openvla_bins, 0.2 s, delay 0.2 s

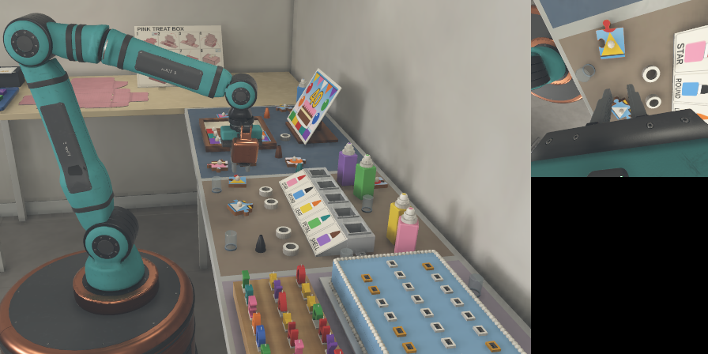R -70 -27 1563, -3 90 43, 98 -5 17, 27. Base. Camera 710, 2 -91 -41

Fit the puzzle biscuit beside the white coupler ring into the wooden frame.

129 141 111 128 128 128 63 128 128 128
